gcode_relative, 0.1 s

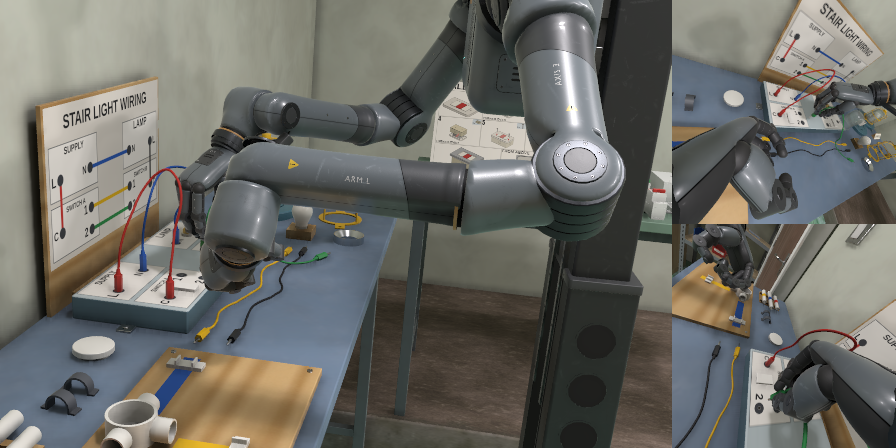R 527 82 974, 1 4 -100, 54 84 4, 1, tips 17 36 124, 24 55 124, 6 53 125, -14 43 57. L 396 280 1004, -39 -83 -40, -87 19 46, 11, tips 18 -27 107, 26 -66 109, 6 -44 75, -13 -40 67. Base. Camera 194 1232 1366, 10 -95 -30, -99 -12 6

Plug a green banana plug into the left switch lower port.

T1 G91 G1 X-0.3 Y-0.1 Z-8.2 A0.0 B0.2 C0.0 S0.0
